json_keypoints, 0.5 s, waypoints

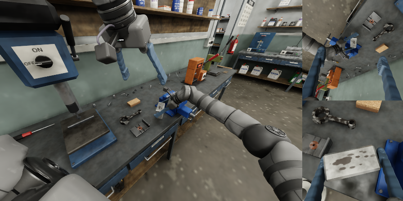R 627 229 107, 3 66 -75, 99 8 11, 112. L 375 200 451, 45 -2 -89, -6 100 -5, 124. Head 26 35. Camera 100 39 583, 73 35 -58, 44 -90 0
{"right": {"points": [623.3, 149.2, 196.4, 561.5, 223.4, 99.1, 692.5, 234.1, 114.0]}, "left": {"points": [320.8, 202.0, 558.2, 370.9, 271.5, 447.5, 379.9, 128.0, 455.2]}, "head": [0.450, 0.619]}

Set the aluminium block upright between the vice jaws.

{"right": {"points": [655.2, 131.1, 296.8, 626.0, 220.5, 200.4, 743.7, 189.6, 213.8]}, "left": {"points": [320.4, 201.7, 558.4, 370.4, 271.2, 447.7, 379.5, 127.7, 455.4]}}
